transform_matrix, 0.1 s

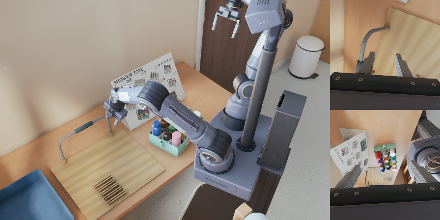R 279 -443 470, 8 38 -92, -98 21 0, 110. L 607 159 211, 37 -5 -93, -92 13 -37, 45. Base. Camera -168 1067 1412, 33 -63 -70, -89 -46 0
right matrix: -0.192 -0.978 0.079 0.279 -0.903 0.208 0.376 -0.443 -0.384 0.001 -0.923 0.470; gripper: 0.110
left matrix: -0.144 -0.919 0.366 0.607 -0.990 0.134 -0.054 0.159 0.000 -0.370 -0.929 0.211; gripper: 0.045
base: 0.000 0.000 0.000

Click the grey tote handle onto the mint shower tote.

right matrix: -0.193 -0.978 0.079 0.279 -0.903 0.208 0.375 -0.442 -0.383 0.001 -0.924 0.470
left matrix: -0.261 -0.873 0.412 0.656 -0.965 0.235 -0.112 0.205 0.000 -0.427 -0.904 0.215
